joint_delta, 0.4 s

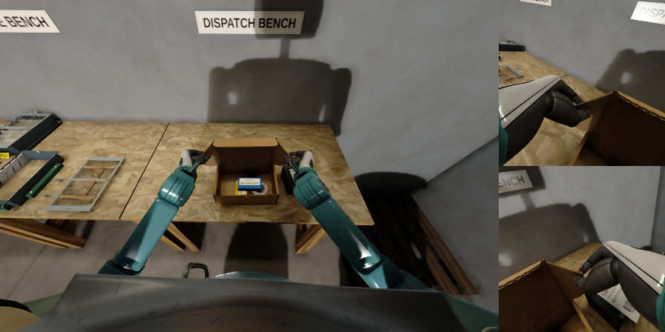R joints 11 17 -35 114 -25 -63 116, 511 -117 190, 66 52 -54, 63 -78 2, 0, tips 16 42 122, 17 54 123, 6 45 63. L joints 4 17 -22 117 -20 -57 106, 506 178 185, 67 -49 -55, -60 -80 -2, 0, tips 15 -43 123, 17 -55 124, 6 -45 62. Torso joints 492. Base. Head 2 51. Camera 96 4 644, 63 3 -78, 4 -100 0

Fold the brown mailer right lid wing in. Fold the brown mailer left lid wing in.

R517414423452349378600500t502517492i503483492m500500500 L510408425474311395610500t503482492i503521490m500500500 T499 B500500500
